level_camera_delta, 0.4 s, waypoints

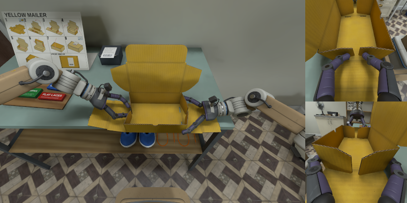R 119 484 337, -98 21 2, 2 -2 100, 126, tips 0 -90 137, 0 88 138. L -111 467 340, 74 67 -1, -1 0 -100, 30, tips 0 24 146, 0 -23 147. Base. Head 0 50. Camera 516, 0 77 64, 100 0 0

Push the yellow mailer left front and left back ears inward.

R500500500500500500500t500502501i500498501 L499499500500500500501t500500500i500500500 B500500500
